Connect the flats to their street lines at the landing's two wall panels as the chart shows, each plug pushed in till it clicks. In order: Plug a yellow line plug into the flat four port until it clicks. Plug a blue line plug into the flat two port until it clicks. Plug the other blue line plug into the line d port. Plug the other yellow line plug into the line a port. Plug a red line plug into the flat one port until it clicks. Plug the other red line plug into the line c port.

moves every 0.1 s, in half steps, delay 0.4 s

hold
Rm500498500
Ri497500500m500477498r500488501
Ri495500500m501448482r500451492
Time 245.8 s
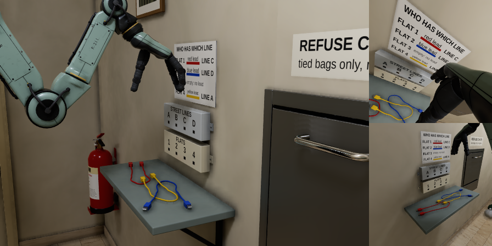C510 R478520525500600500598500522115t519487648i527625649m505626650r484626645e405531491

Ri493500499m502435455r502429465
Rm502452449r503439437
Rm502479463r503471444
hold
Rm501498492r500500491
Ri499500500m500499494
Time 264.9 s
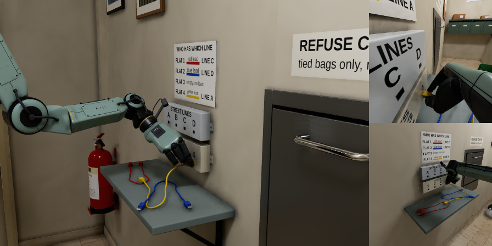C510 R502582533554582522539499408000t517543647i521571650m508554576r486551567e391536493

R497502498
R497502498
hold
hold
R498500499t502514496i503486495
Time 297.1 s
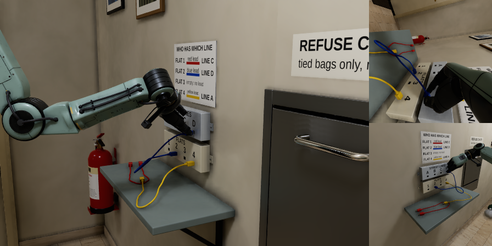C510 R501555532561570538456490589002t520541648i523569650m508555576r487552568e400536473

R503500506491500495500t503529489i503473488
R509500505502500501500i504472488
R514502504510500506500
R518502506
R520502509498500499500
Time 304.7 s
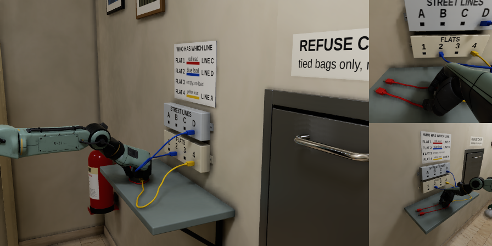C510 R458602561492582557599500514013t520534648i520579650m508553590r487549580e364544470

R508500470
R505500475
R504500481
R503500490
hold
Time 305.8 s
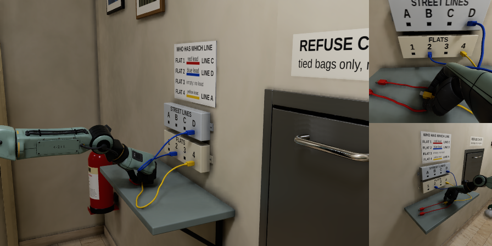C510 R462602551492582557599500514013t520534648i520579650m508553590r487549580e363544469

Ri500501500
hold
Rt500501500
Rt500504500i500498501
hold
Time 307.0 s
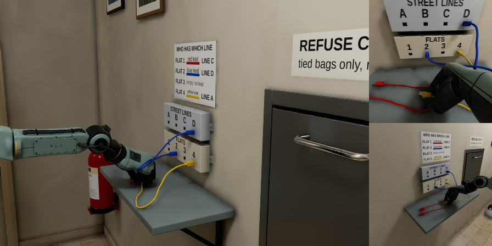C510 R462602551496582558600500507005t520539649i521574650m508553590r487549580e362544468

Rt502524492i504476491
Rt501517495i503483494m500500496r500500496
Rt501510497i502489497m500500496r500500497
Rm500500496r500500497
Rt501511497m500500496r500500497
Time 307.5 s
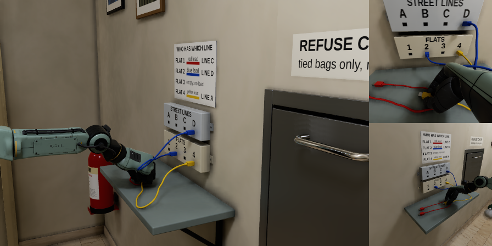C510 R462602551496582558600500507002t520540649i521570650m508552587r487549577e362544468

R497498501m500500496r500501497
R488488512
R480474523500502500500m500500496r500501497
R475460531498510499500
R474448536498518499500t501514496i502486495m500501497r500501497
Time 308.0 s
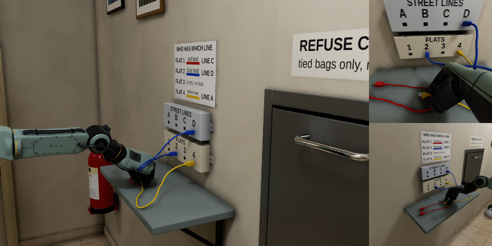C510 R462602551496582558600500507002t520540649i522570651m508552581r487549572e361544468

R479450532500522500500t502517495i503483494
R487460522502528501500t502519494i503480493m500501499r500502499
R493468517500532500500t502522493i503479492
R498470515500536500500t502524492i503476491
R502464517499542502500
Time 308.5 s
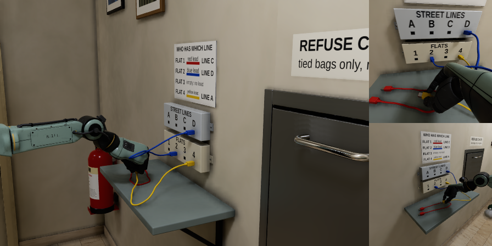C510 R456592558502582557600499497002t519540649i522570650m508553577r487551568e360544466

R502458520499548502500t503523492i504476490
R506454522499554502500
R512452523499556502500
R518448525499556502500
R521446527498554503500
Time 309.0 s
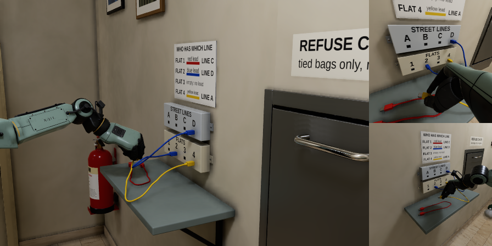C510 R456582562522582553593499462001t518541649i521570651m508554576r487552568e365544472

R526446527498552503500
R532444528498550503500
R539446528498542503500
R547450530498532503500
R543464525499518502500t504522492i504478491
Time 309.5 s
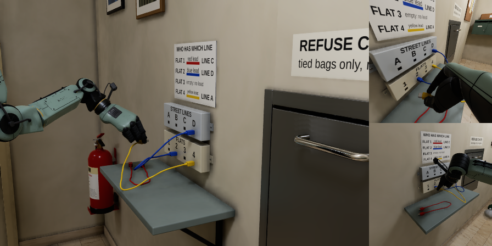C510 R461567568545582535561500421001t518541649i521569651m508554576r487552568e377538498

R534482518
R518494508
Rt503515495i503485494m500501499r500500499
R500498500500500500500t502511497i502489496
hold
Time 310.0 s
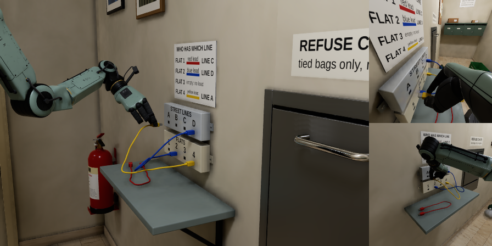C510 R472555574553583519535500406001t518541649i521570651m508554576r487552568e388527517

Rt502511497
hold
hold
hold
hold
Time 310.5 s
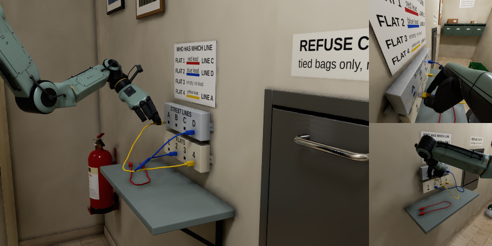C510 R474555575553583519535500406003t519541649i522570650m508555575r487552567e389527518

R507502504506500497500
R514504508510502494500
R512502507506502497500
R509500505503500499500
R507498504
R503496502
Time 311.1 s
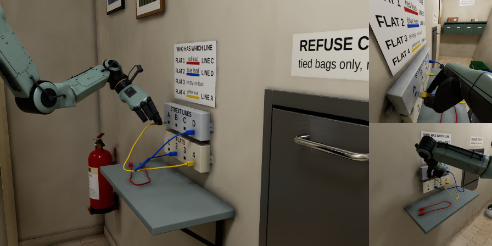C510 R475555576554581522534503406003t519541649i522570650m508555575r487552567e389527518

R502500501
R503506502
R503504502493500496500
R504500505490500494500t503513496i502486495m500499501r500500501
R505500503505500503500t503516495i502484494
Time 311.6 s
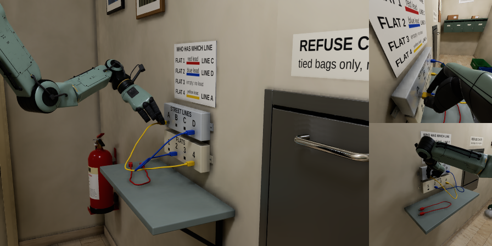C510 R477555577555581523534504406003t519541649i522570650m508555575r487552567e390526518

R507500500520500509500t504518494i503481493
R507500500511500504500t504519494i504479493
R503500502495500497500t504521493i504477492
Rt505523492i504476491
hold
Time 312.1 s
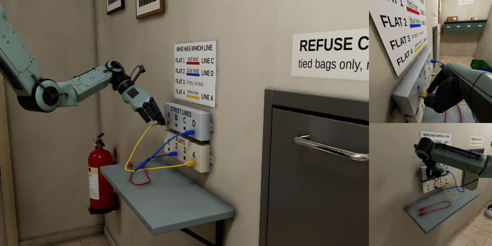C510 R477555577554580525534507406002t518541648i521570650m508554576r487552568e391526518

hold
hold
hold
hold
R503502506487500495500
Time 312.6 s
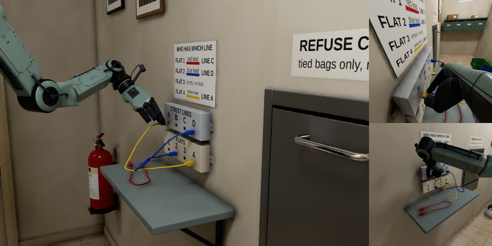C510 R477555577555580523534504406001t518542648i521570651m508554576r487552568e390526518

R504502509478500490500
R506502506495500497500
R509502501518500508500
R511502497527500514500
R509500496525498512500
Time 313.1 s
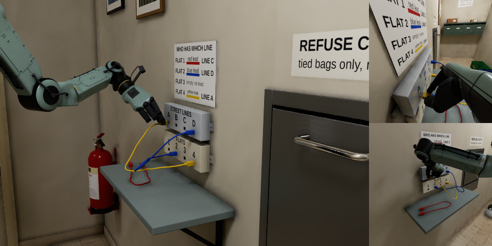C510 R477555578558580517534495406001t518542648i521570651m508554576r487552568e390524521

R506502501505498503500
R503504506485500494500
R502504508486500492500
R503502506
hold
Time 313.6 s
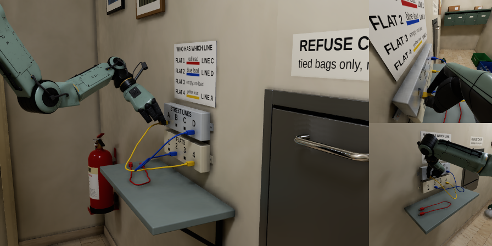C510 R478555577552580528534511407001t518541648i521570651m508554576r487552568e391526517

R505502503500500500500
R505502503
Rt506523492i505475490
R504502505497500498500t507529489i506470487
R506500506491500495500i504469485
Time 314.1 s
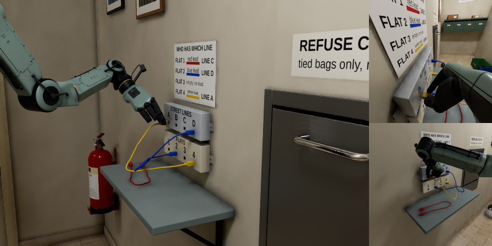C510 R478555578555580523534504406001t518541648i521570651m508554576r487552568e391525519

R509500508498498499500i499468484
R510504506510498506500i504469486
R513504505
R516504509500500500500
R515506514
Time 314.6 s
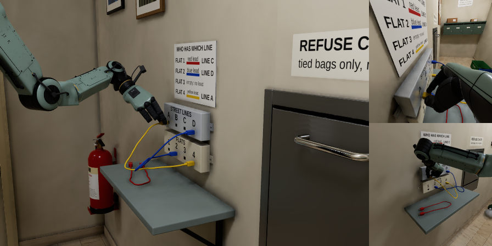C510 R478555578556580521534501406000t517543648i521570651m508554576r487552568e391525520

R515506518t510528489
R516508516t506528489
R516512512
R515510506
R516508505
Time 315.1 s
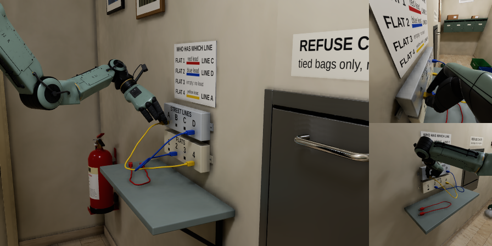C510 R479555579555580523533504406000t517543648i522571651m508554576r487552568e392524521

R518506506
R515504506
R514502508
R512502512
R512504512
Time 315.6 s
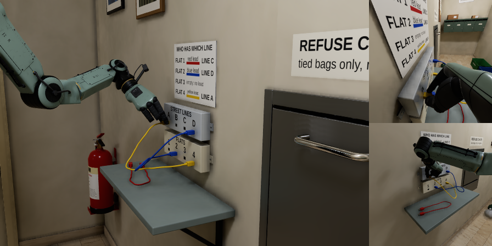C510 R480555579555581523533504406000t516543648i522571651m508554576r487552568e393524521

R513508510
R514508508
R514508508
hold
hold
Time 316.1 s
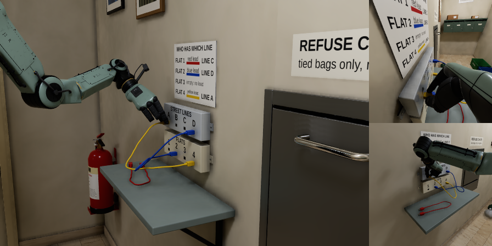C510 R480555579555581523533504406000t516543648i522571651m508554576r487552568e393523521

R508506502
R501504498
R499504497
R496504495
hold
hold
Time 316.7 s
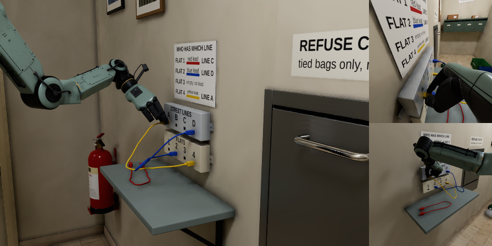C510 R480555579555580523533504406000t517543648i522570651m508554576r487552568e392524520

hold
Rt503519493i503479492
R500500500t501505499i501495499
Rt500499500i499500500
Ri499501500
Rt500499500
Ri500501500
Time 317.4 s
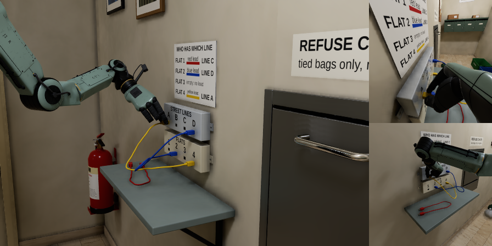C510 R479555578555580523534504406001t518542648i523571651m508554576r487552568e392525520

Rt500497499i500503499
Rt501493500i499507499m500498504r500498504
Rt501491500i498508499m500497505r500497507
Rt501495501i498505500m500499508r500497508
R498498499t501498500m500501506r500499507
R485486494m500500504r500499505
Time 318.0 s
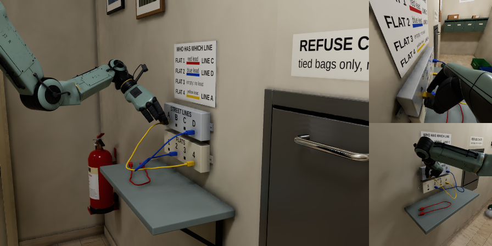C510 R479555578555580523534504406008t518538648i522575650m508553577r487552568e392525520

R467474492500498500500t501501500i500499500m500500503
R449468505498482499500m500500503r500500502
R434474517498466499500r500500501
R439494524498452499500m500500503
R452518527497444501500t500502500i500497500m500501503
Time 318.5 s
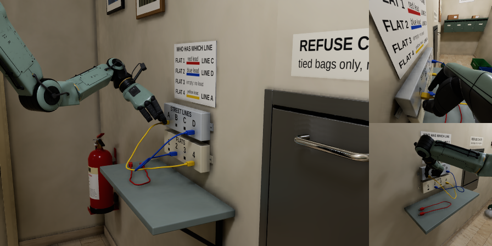C510 R476552578554580524535504406014t519532648i520581650m508551585r487548579e390526518

R460540525497440501500t500505500i500494500
R463554523498440499500i500493500
R463566520501442498500t500505500i501493500
R464574518501446498500t500504500i501493500
R465580516500448500500t500504500
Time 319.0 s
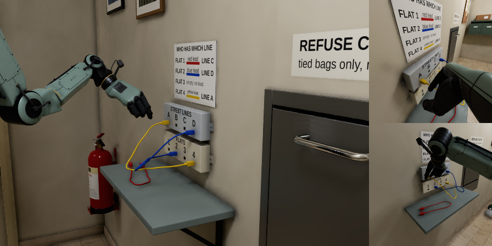C510 R460553585539581543573502431011t519535649i521578651m508552590r487548580e379536505

R469588514500448500500t500504500
R472594512501450498500t500502500i500498500
R476596509501452498500t500504499i501495498m500500499r500500499
R491590504500454500500t500501500i500499500r500500501
R513580498500460500500i500503500r500500501
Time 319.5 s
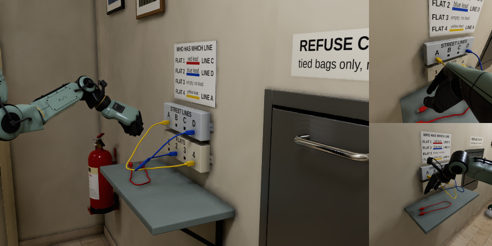C510 R449574591513582556597501477000t520541649i522568651m508553590r487548580e372541487

R546552485503478499500t500495501i499508501r500500501
R571520474503494499500t500492500i499510500
R564504478t500490500i499510500m500500501
R542502483
R521502492i499504500
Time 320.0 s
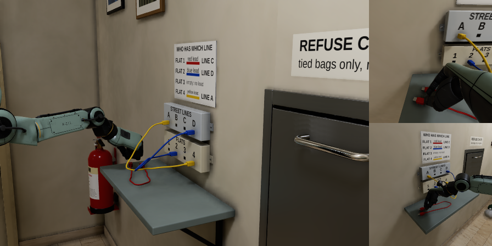C510 R450595591492582557599500514000t519543649i522569650m508553589r487548580e373542483

hold
hold
hold
hold
R494504515500496500500
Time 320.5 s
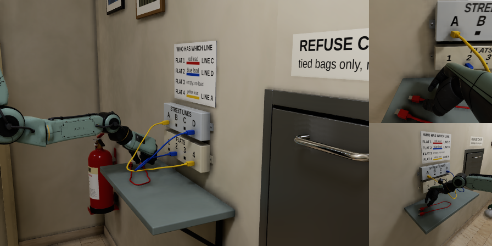C510 R460596587492582557599500514014t519533649i520579650m508553590r487548580e377541484

R489508531500494500500
R488516537500492500500
R489524535498490499500
R492524521
R496520507500498500500
R500510500
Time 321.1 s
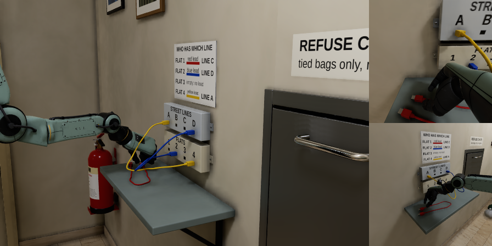C510 R458597592491582557599500517014t519533649i520579650m508553590r487548580e379541487

hold
hold
hold
Rt499505500i501496500
Rt499506500i501494500
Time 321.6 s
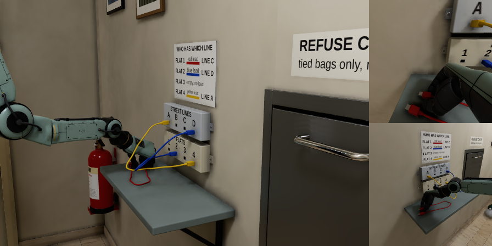C510 R457602596488582556598499521014t521533649i520579650m508553590r487548580e380540490

Rt499506500
Rt498506500i500494500
Rt498505500i500494500
Rt498506500i500494500
R500504500t499505498i501495498m500500499r500500499
Rt500514495i502488495m500500497r500500497
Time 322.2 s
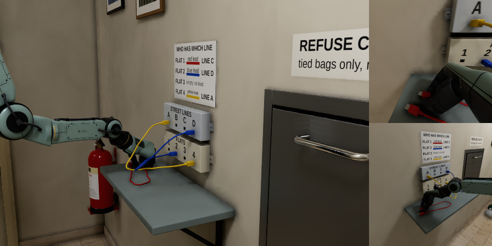C510 R457602596488582556598500521007t521537649i521574650m508553590r487548580e380540490

Rt501522492i504480492m500499496r500500496
Rt501525491i504478491m500500496
Rt501523492m500500496r500500496
Rm500500496
Rm500500496r500500497
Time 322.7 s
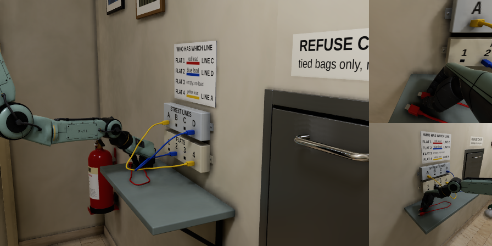C510 R457602596488582556598500521002t521540649i521570650m508553588r487548578e380540490

Rm500500496r500501497
hold
R499494497500504500500m500500496r500501497
R499478495500510500500
R495472492500518500500t501517495i503485495m500500497r500501497
